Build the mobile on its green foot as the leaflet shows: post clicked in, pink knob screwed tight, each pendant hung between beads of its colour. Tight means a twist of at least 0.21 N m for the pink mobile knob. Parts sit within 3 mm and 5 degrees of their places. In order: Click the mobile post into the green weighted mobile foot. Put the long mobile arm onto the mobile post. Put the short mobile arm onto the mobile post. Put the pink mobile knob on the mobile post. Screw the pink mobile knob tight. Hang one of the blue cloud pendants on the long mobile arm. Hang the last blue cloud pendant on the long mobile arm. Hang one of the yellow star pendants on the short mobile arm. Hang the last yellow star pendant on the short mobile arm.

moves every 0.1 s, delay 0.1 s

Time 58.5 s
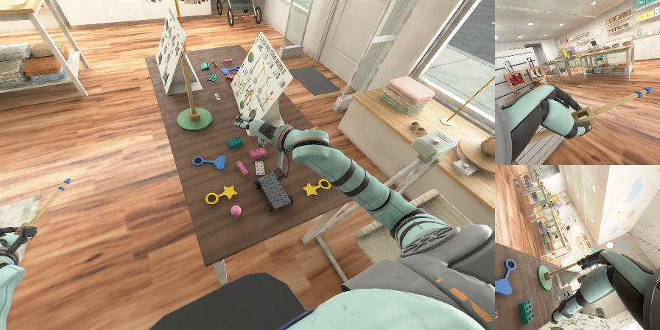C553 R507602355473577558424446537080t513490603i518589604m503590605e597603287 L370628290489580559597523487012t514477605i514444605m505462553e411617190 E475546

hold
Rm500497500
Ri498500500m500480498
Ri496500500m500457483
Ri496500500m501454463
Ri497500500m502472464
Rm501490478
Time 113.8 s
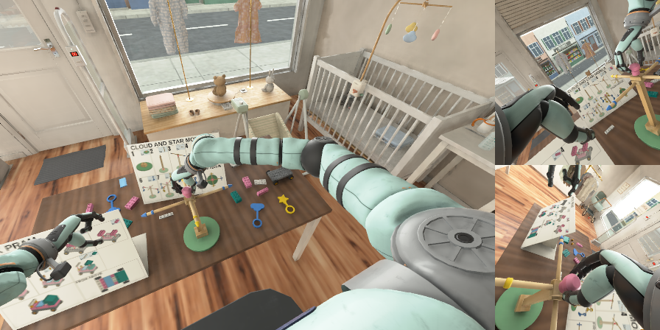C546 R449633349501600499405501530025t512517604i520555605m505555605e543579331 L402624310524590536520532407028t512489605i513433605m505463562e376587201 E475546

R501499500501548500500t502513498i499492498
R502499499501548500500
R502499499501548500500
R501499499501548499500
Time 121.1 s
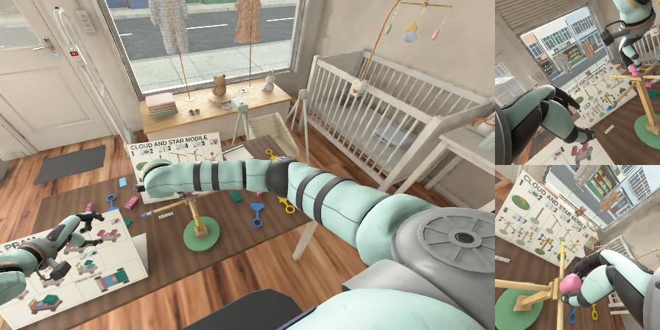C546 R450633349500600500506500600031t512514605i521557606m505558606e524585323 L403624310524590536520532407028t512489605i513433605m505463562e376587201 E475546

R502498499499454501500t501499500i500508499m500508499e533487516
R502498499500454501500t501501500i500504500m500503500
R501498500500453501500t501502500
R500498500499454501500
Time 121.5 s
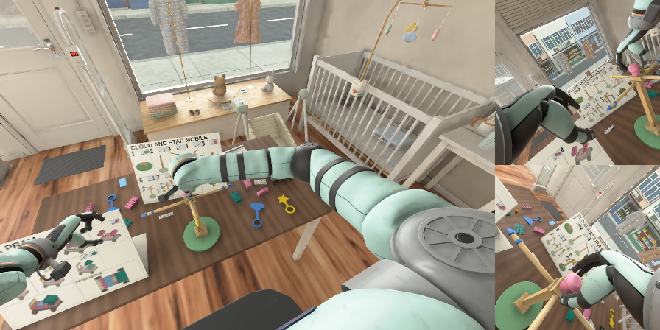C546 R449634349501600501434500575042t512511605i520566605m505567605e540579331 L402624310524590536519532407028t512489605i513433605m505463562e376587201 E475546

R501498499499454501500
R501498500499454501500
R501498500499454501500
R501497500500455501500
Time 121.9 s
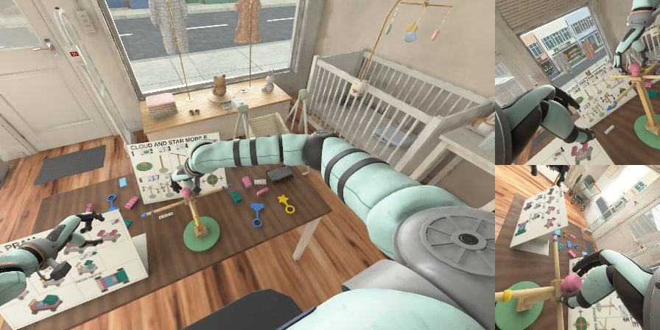C546 R449634348501600500401501514041t513512605i520566605m505566605e542574333 L402624310524590536520532407028t512489605i513433605m505463562e376587201 E475546

R501497499500455501500
R501497499499454500500
R501498498499457500500
R501498497500473501500
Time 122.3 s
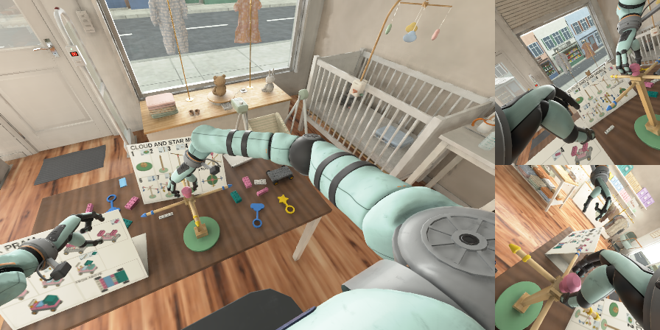C546 R449633348500600500415500447041t513512605i520566605m505566605e528577329 L402624310524590536520532407028t512489605i513433605m505463562e376587201 E475546

R501498498500491500500
hold
R503498499500500500500
R502499499
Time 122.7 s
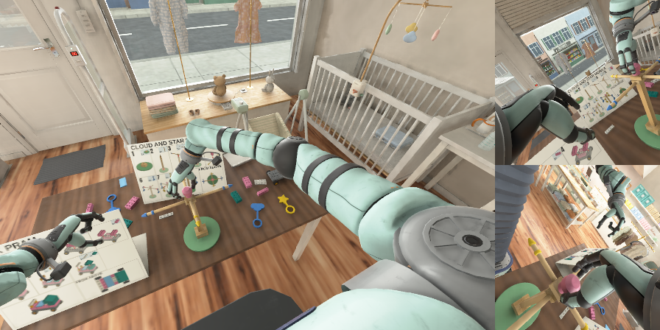C546 R449633348499600500425499434041t513512605i520566605m505566605e526576328 L403624310524590536520532407028t512489605i513433605m505463562e376587201 E475546

hold
hold
hold
hold
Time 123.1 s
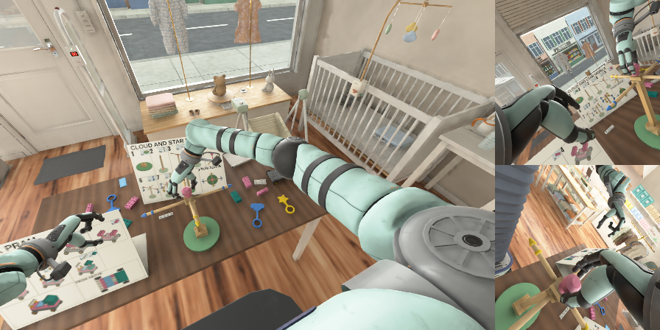C546 R449633348499600500425499434041t513512605i520566605m505566605e526577328 L402624310524590536520532407028t512489605i513433605m505463562e376587201 E475546

Rt500505500i500495500m500495500
hold
Rt500505500i500495500m500495500
Rt500499500i500495500m500495500
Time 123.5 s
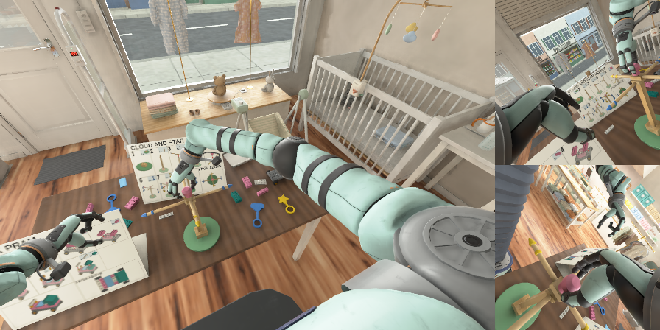C546 R449633348499600500425499434034t513515605i520562605m505562605e526577328 L402624310524590536520532407028t512489605i513433605m505463562e376587201 E475546

Ri500495500m500495500
R501498499i500495500m500495500
Ri500495500m500495500
Ri500495500m500495500
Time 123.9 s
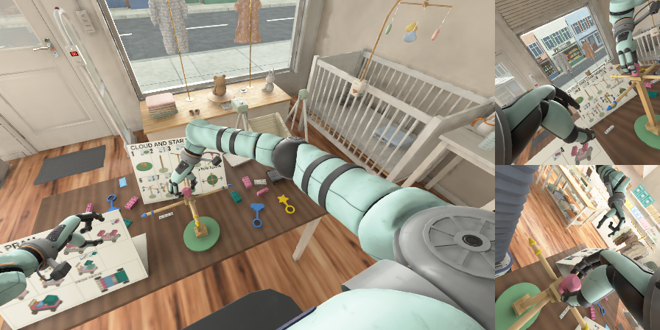C546 R449633348499600500425499434029t513514605i520556605m505556605e526577328 L402624310524590536520532407028t512489605i513433605m505463562e376587201 E475546

Ri500499500m500495500
Rt500505499i500499499m500499499
Rt501510499i499497499m500498498
Rt501513498i499495499m500496498
R502498500500511500500i499494499m500495498
R501499500500530499500i499493498m500493498
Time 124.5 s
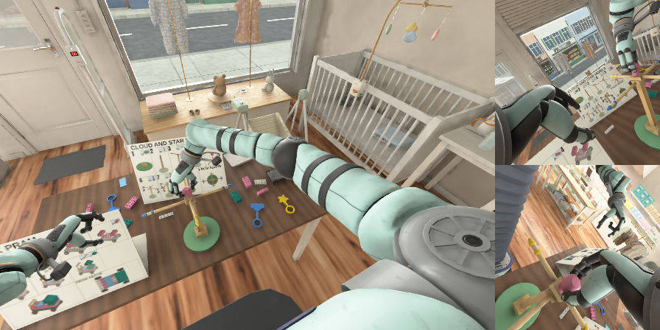C546 R449633348499600500423499436026t513516604i520555606m505555605e528577329 L403624310524590536520532407028t512489605i513433605m505463562e376587201 E475546

R502499501500543499500t501512498i499493498
R503499500500547500500t501513498i499492498
R502499500500548501500i499493498
R502499500500547501500
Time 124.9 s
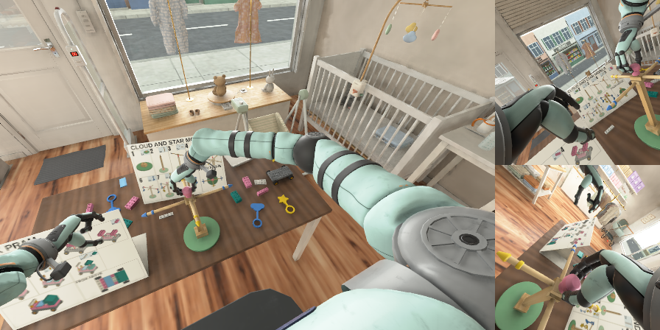C546 R449633349501600500400501495025t512516604i520555605m505554606e541573333 L402624310524590536520532407028t512489605i513433605m505463562e376587201 E475546

R502499499500547500500
R502499500500548500500
R502499500501548501500
R502499499501548500500
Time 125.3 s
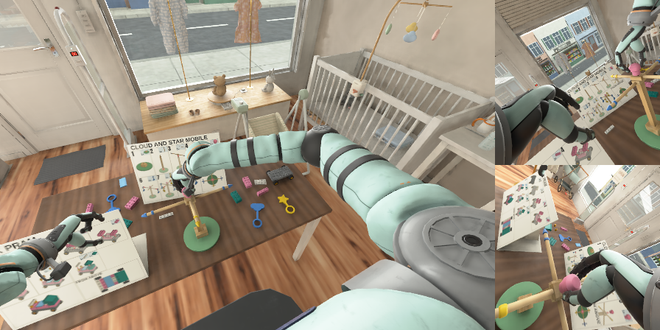C546 R449633349500600499417501555025t511516605i520554605m505555606e542573333 L402624310524590536520532407028t512489605i513433605m505463562e376587201 E475546

R502499499501548500500
R502499499501548499500
R502499499501547499500t504513498m499492497
R502499498501547499500e461507482
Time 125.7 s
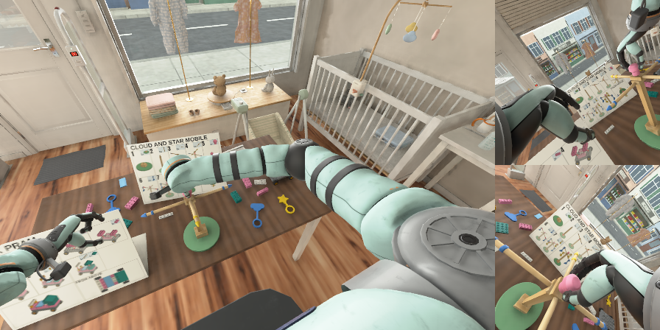C546 R449633349499600499475501597025t512516605i520554605m505555606e531580328 L402624310524590536520532407028t512489605i513433605m505463562e376587201 E475546

R502499498501537499500
R501499498500518499500
hold
hold
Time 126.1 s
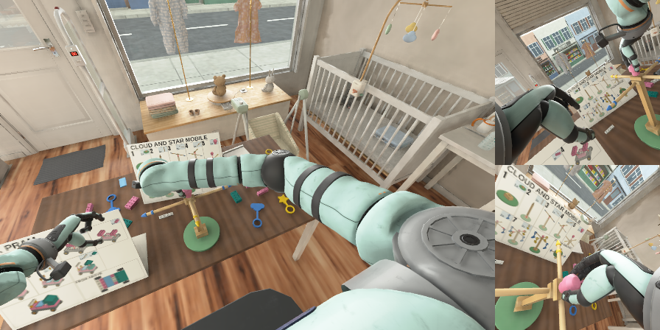C546 R450633349500600500526501597025t513517605i520555605m504554605e519582323 L403624310524590536520532407028t512489605i513433605m505463562e376587201 E475546

hold
R501499498501499500500t501506499i500496499m500496499
R500499498500497500500t499500500i500499500m500499500
R500499499500496500500t500499500i500501500m500501500
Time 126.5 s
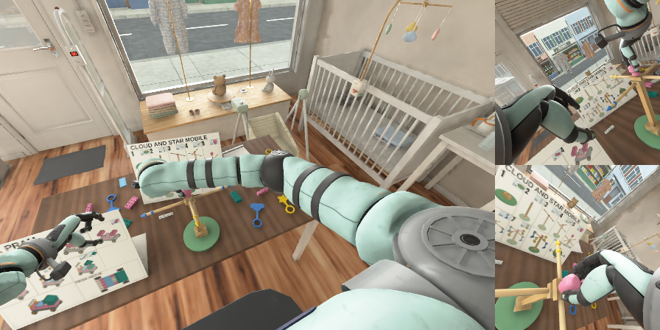C546 R450633349500600500525500597026t513516605i520555606m504555606e519582323 L402624310524590536520532407028t512489605i513433605m505463562e376587201 E475546

R501499499500491500500t500498500i500501500m500501500
R501499499497472499500t500498500i500502500m500502500
R500499500495454498500t500497500i500503500m500502500
R500498500495446497500t500494500i499510500m500511499e532488517
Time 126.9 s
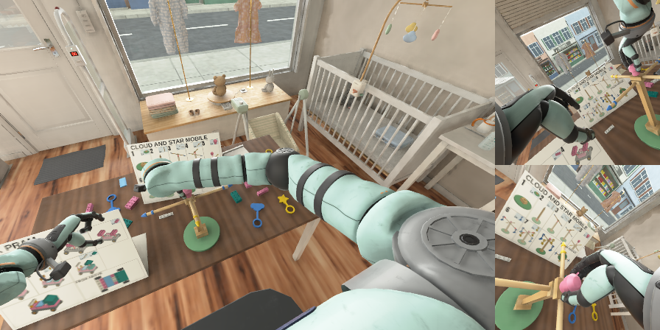C546 R449634349502600497494503600031t513514605i520558606m504558606e528580327 L403624310524590536520532407028t512489605i513433605m505463562e376587201 E475546

R500498499496444496500t500497500i500508500m501511499
R500498499496444495500t500500499m501507499
R500498499497444495500t500502500m501501500
R500498498499444495500
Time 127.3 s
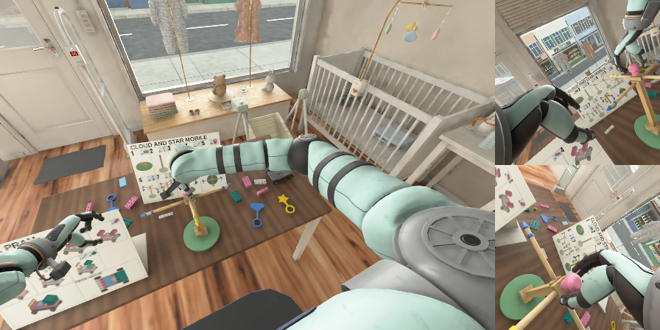C546 R449633348513599497421512561043t513511604i520566606m505568605e536575331 L402624310524590536519532407028t512489605i513433605m505463562e376587201 E475546

R500498498500444495500m500499500
R500498498501444495500
R501498497503444496500
R502499496504445497500
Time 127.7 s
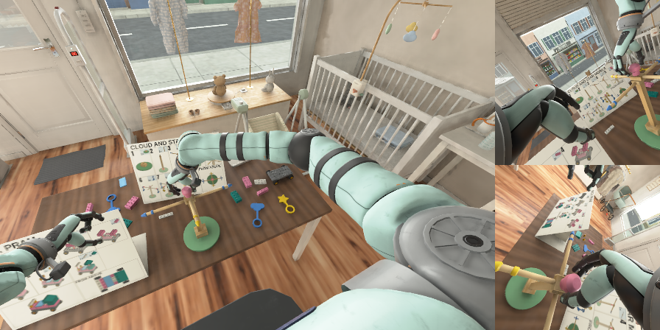C546 R449633348517598513404520480041t513512605i520566606m505567605e532574331 L402624310524590536520532407028t512489605i513433605m505463562e376587201 E475546

R503499496505445497500
R504499497506445498500
R504498498506445499500
R505498499506445500500
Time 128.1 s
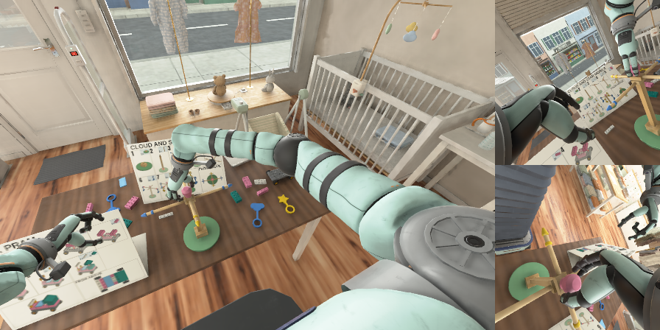C546 R449634348504596529443526422041t513512605i520566606m505566605e525575328 L402624310524590536520532407028t512489605i513433605m505463562e376587201 E475546

R506499499507445501500
R506499500506445503500
R505499501505449503500
R504499501504469502500
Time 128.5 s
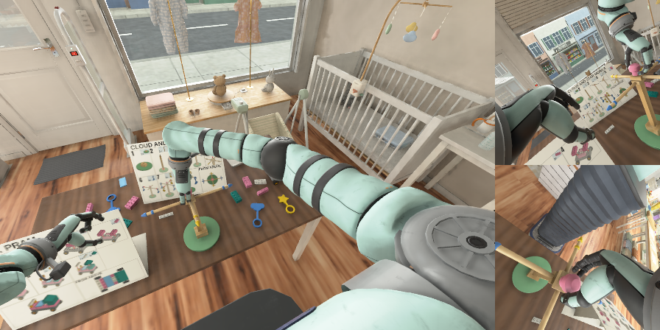C546 R450634348472592527528535410041t513512605i520566606m505566605e517575325 L403624310524590536520532407028t512489605i513433605m505463562e376587201 E475546

hold
hold
R501498499500500500500
hold
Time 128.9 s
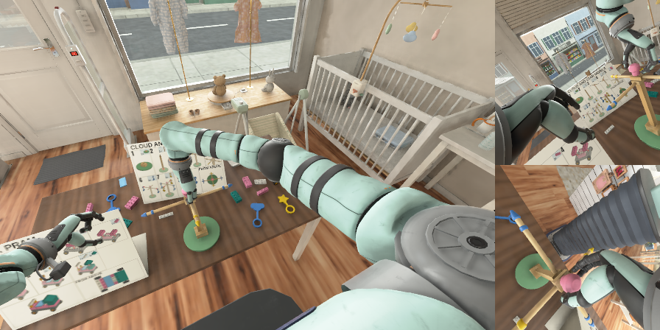C546 R450634348466591523543537417041t513512605i520566606m505566605e517575325 L403624310524590536520532407028t512489605i513433605m505463562e376587201 E475546

Rt500503500i500496500m500497500
R502499500t500505500i500494500m500495500
Ri500494500m500495500
Rt500505500i500493500m500495500
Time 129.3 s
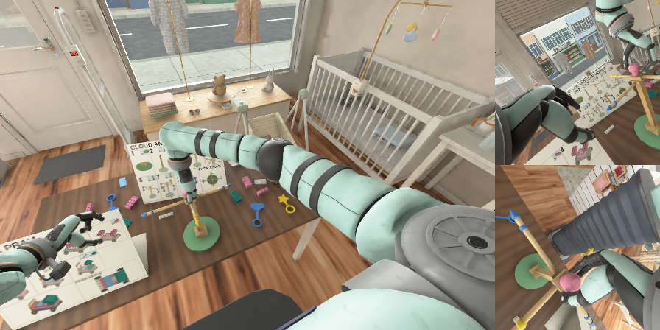C546 R450634348466591523543537417034t513515605i520562606m505563605e517575325 L403624310524590536520532407028t512489605i513433605m505463562e376587201 E475546

Rt500500499i500493500m500495500
Ri500493500m500495500
Ri500498499m500495500
Rm500497500
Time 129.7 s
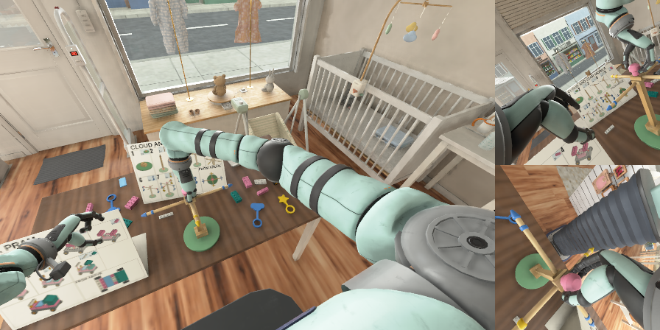C546 R450634348466591523543537417029t512515604i521556606m505557605e517575325 L403624310524590536520532407028t512489605i513433605m505463562e376587201 E475546

Rt501506500i499495499m500499499
Rt501511499i499492498m500497498
R501498499500504500500t501510499e499496501
R500498498500523500500
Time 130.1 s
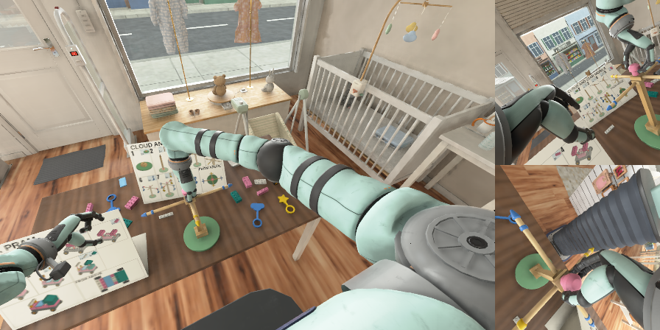C546 R450634348467591524541537416027t512516604i521555606m505557605e517574325 L403624310524590536520532407028t512489605i513433605m505463562e376587201 E475546

R499497497500544500500
R499497497500554500500m500496499
R498498498500555500500t501510498
R497498499499555500500t502511498i498492498m500495498
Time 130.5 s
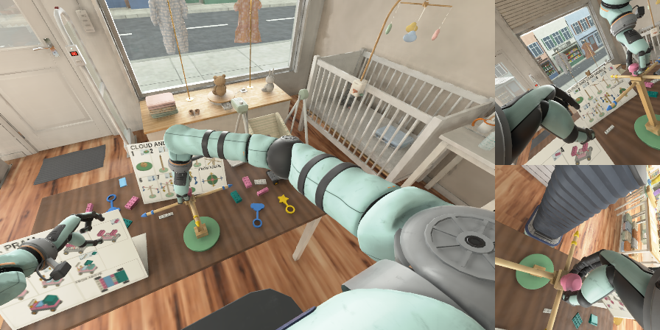C546 R449634348493591541472538411026t512516604i521555605m506557605e524575328 L403624310524590536519532407028t512489605i513433605m505463562e376587201 E475546

R497497499499555501500t502512498
R498497500500554501500
R498497501500555500500
R498497501500555500500t503512498
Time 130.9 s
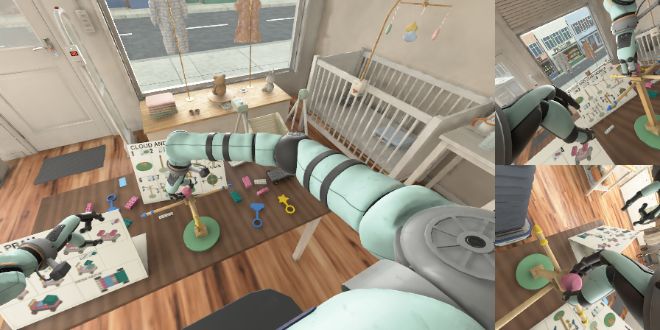C546 R449634348526591532415537462026t512517604i521555606m506557605e526573329 L402624310524590536520532407028t512489605i513433605m505463562e376587201 E475546

R499497502500555501500e493487502
R499497502500555501500
R500497502500555500500
R501497503500555500500
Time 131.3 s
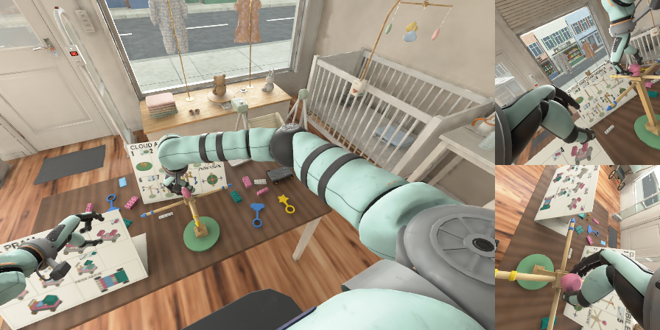C546 R449634348541591502415537538026t512516604i521554606m506557605e522569329 L402624310524590536520532407028t512489605i513433605m505463562e376587201 E475546

R502497503500555500500
R502497502500555500500
R503497502500555500500
R504497502500555500500
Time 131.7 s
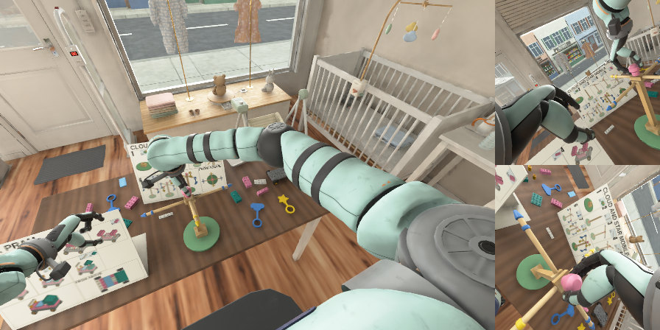C546 R449634349528591470472537589026t512516604i520554606m506557605e515567327 L402624310524590536520532407028t512489605i513433605m505463562e376587201 E475546

R504497501500551499500
R503497500500532499500
hold
hold
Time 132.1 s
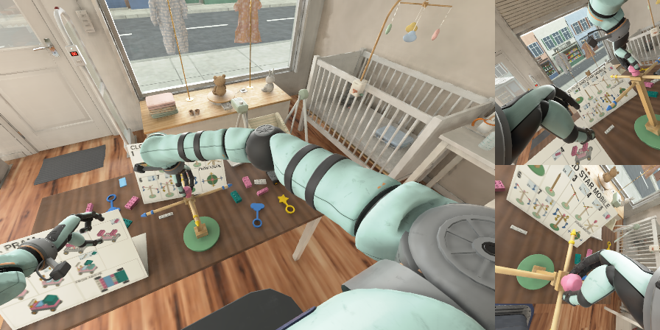C546 R449634349511591461518537591026t512516604i520554606m506557605e511566324 L402624310524590536520532407028t512489605i513433605m505463562e376587201 E475546

R501497499500500500500
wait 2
R501497499499499500500t503509498i499495498m499496499
R501497499499498501500t501503500i500498500m500499500
R501497500499496502500t500499500i500501500m500501500
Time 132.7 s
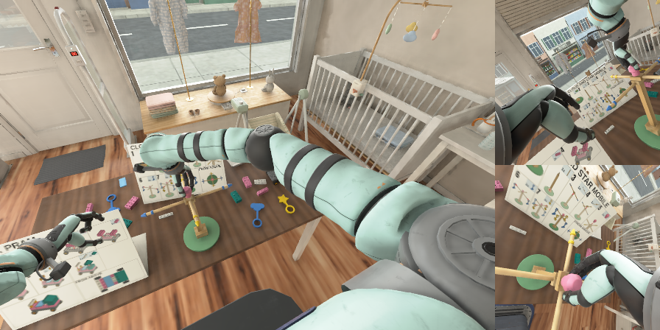C546 R449634349511591461517537591026t512516604i520554605m505557605e511566325 L402624310524590536520532407028t512489605i513433605m505463562e376587201 E475546

R501497499499491502500t500499500i500501500
R500498498500473500500t500498500i500502500m500502500
R498498498501454498500t500498500i500502500m500502500e508500504
R498498497501447499500t500495500i500507500m500505500
